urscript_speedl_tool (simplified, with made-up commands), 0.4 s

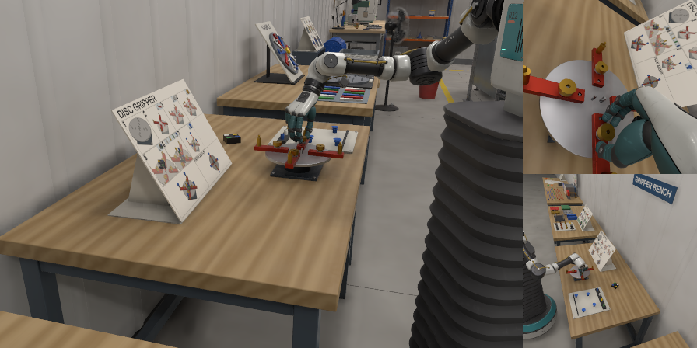R 133 416 1393, 1 100 1, -67 1 -74, 30, tips 15 24 125, 24 70 126, 6 70 125, -10 40 65, -21 39 59. Base. Camera 1327, 0 36 93, 100 -1 0

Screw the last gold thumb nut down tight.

speedl(in_tool([-0.001, 0.000, 0.001, 0.00, -0.02, -1.74]), a=5)
rq_move(176)
set_thumb([0.000, 0.000, 0.000])
set_index([0.000, 0.000, 0.000])
set_middle([0.000, 0.000, 0.000])
set_ring([0.000, 0.000, 0.000])
set_little([0.000, 0.000, 0.000])
set_base([0.000, 0.000, 0.000])
